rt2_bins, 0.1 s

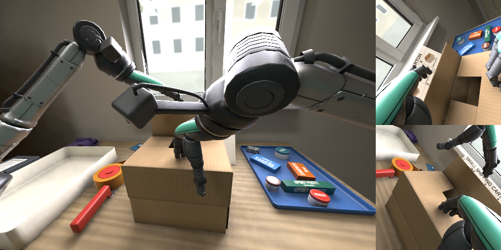R 474 36 202, 8 5 -100, 87 49 9, 96, tips 15 -9 124, 21 103 125, 4 104 126, -13 104 122, -28 103 103. L 610 135 285, 16 -3 -99, -64 75 -13, 96, tips 15 35 107, 21 -129 108, 4 -130 109, -13 -130 106, -30 -124 85. Base. Head 6 -1. Camera 250 9 380, 94 10 -33, 10 -99 -4

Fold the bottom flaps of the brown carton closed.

0 128 128 128 128 128 128 1 128 128 128 128 128 128 128 128 128 128 128 128 128 128 128 127 131 115 126 128 135 0 128 128 128 128 128 128 128 128 128 128 128 128 128 128 128 128 128 128 128 128
